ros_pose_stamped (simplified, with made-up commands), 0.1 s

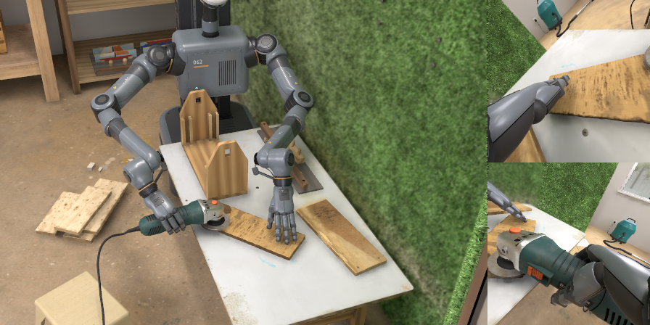R 711 -258 352, 2 32 -95, 95 28 12, 37, tips 25 13 126, 26 73 125, 6 60 124, -14 57 119. L 738 86 318, -13 1 -99, -98 12 13, 28, tips 58 -103 74, 33 -143 96, 6 -153 101, -22 -145 97. Base. Camera 2218 -426 1711, -78 20 -59, 24 97 1
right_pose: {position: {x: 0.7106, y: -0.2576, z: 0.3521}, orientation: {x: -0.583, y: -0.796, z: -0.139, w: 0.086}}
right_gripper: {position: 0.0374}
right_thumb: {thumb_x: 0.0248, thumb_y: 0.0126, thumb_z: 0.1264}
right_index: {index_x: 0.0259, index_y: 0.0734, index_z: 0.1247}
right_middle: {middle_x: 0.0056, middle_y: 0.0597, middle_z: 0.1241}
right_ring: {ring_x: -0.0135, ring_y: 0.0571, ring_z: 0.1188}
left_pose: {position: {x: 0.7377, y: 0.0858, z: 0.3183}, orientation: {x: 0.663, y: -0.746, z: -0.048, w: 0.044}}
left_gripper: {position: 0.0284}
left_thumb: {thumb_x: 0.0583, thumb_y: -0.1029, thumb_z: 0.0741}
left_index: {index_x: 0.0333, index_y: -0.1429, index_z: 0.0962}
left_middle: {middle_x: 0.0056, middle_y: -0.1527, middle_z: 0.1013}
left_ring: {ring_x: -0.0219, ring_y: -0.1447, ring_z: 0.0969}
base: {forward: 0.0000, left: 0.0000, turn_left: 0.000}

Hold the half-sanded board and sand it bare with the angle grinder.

right_pose: {position: {x: 0.7088, y: -0.2591, z: 0.3528}, orientation: {x: -0.582, y: -0.797, z: -0.135, w: 0.086}}
right_gripper: {position: 0.0228}
right_thumb: {thumb_x: 0.0251, thumb_y: 0.0366, thumb_z: 0.1244}
right_index: {index_x: 0.0249, index_y: 0.0541, index_z: 0.1204}
right_middle: {middle_x: 0.0056, middle_y: 0.0500, middle_z: 0.1196}
right_ring: {ring_x: -0.0136, ring_y: 0.0540, ring_z: 0.1177}
left_pose: {position: {x: 0.7299, y: 0.0888, z: 0.3027}, orientation: {x: 0.662, y: -0.741, z: -0.079, w: 0.075}}
left_gripper: {position: 0.0134}
left_thumb: {thumb_x: 0.0584, thumb_y: -0.1036, thumb_z: 0.0744}
left_index: {index_x: 0.0332, index_y: -0.1425, index_z: 0.0962}
left_middle: {middle_x: 0.0056, middle_y: -0.1310, middle_z: 0.1195}
left_ring: {ring_x: -0.0218, ring_y: -0.1446, ring_z: 0.0969}
